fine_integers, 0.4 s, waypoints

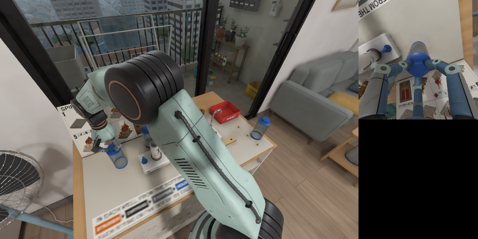R 528 171 184, 0 0 -100, 90 44 0, 33, tips 0 -24 146, 21 13 146, -21 12 146. Base. Camera 35 161 749, 56 -43 -71, -61 -79 0
52775,17110,18374,16541,26665,39,3301,0,-2426,14620,2147,1275,14590,-2120,1184,14564,0,0,0

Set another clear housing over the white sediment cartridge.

51394,14365,25075,10861,29439,13,1786,0,-509,13703,-190,-233,13237,155,-30,13310,-9,-10,-4
